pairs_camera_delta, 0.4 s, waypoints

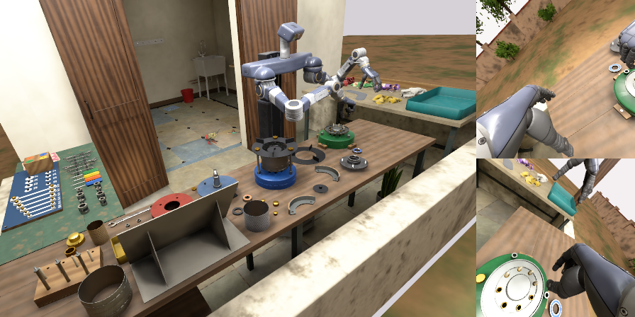R 659 -264 1636, 15 86 48, 93 -29 24, 10, tips 16 29 125, 15 64 126, 6 44 74, -10 40 66, -22 39 60. L 845 -452 1731, 9 88 47, -50 -37 78, 96, tips 15 12 123, 21 -106 124, 4 -106 125, -13 -107 122, -28 -104 102. Base. Camera 782, -9 -88 -47

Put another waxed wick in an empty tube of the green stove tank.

R: position x=-2 y=-16 z=-8 rotation rx=+0.0 ry=-0.1 rz=+0.0 grip=+1 thumb thumb_x=+0 thumb_y=+0 thumb_z=+0 index index_x=+0 index_y=-1 index_z=+0 middle middle_x=+0 middle_y=+0 middle_z=+0 ring ring_x=+0 ring_y=+1 ring_z=-1 little little_x=+0 little_y=+0 little_z=+0 | L: position x=+0 y=+0 z=+0 rotation rx=+0.0 ry=+0.0 rz=+0.0 | base forward=+0 left=+0 turn_left=+0.0
